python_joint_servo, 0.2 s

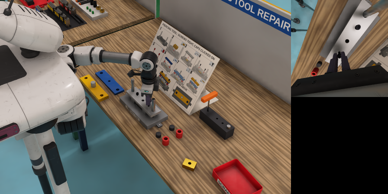R joints -73 92 86 122 86 93 -5, 641 82 91, 0 0 -100, 71 71 0, 12. Torso joints 660. Base. Camera -26 -871 1140, 42 62 -66, 82 -57 -1
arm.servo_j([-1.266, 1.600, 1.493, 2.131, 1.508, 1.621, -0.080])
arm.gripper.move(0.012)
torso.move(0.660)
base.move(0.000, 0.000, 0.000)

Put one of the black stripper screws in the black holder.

arm.servo_j([-1.256, 1.652, 1.411, 2.112, 1.422, 1.665, -0.078])
arm.gripper.move(0.000)
